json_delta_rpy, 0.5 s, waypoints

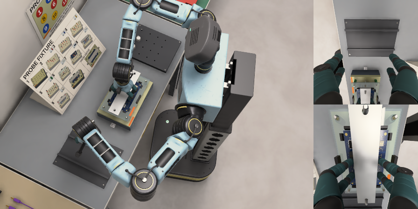R 370 19 106, 0 0 -100, -96 27 0, 52, tips 18 -34 131, 19 34 131, -19 34 131, -19 -34 131. L 451 305 178, 0 0 -100, 96 -28 0, 103, tips 19 60 131, 19 -60 131, -19 -60 131, -19 60 132. Base. Camera 174 660 1672, 2 -36 -93, -99 -16 4

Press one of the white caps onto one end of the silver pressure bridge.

{"right": {"position": {"x": -0.4, "y": 0.1, "z": 3.2}, "rotation": {"roll": -0.1, "pitch": 0.0, "yaw": 0.0}, "grip": 0.55, "thumb": {"thumb_x": 0.0, "thumb_y": -5.8, "thumb_z": 0.1}, "index": {"index_x": 0.0, "index_y": 4.8, "index_z": 0.1}, "middle": {"middle_x": 0.0, "middle_y": 4.8, "middle_z": 0.0}, "ring": {"ring_x": 0.0, "ring_y": -6.2, "ring_z": 0.1}}, "left": {"position": {"x": -0.1, "y": 0.1, "z": 0.1}, "thumb": {"thumb_x": 0.0, "thumb_y": -0.7, "thumb_z": 0.0}, "index": {"index_x": 0.0, "index_y": -0.1, "index_z": -0.1}, "middle": {"middle_x": 0.0, "middle_y": 0.1, "middle_z": -0.1}, "ring": {"ring_x": 0.0, "ring_y": -0.7, "ring_z": 0.0}}, "base": {"forward": 0.0, "left": 0.1, "turn_left": 0.0}}
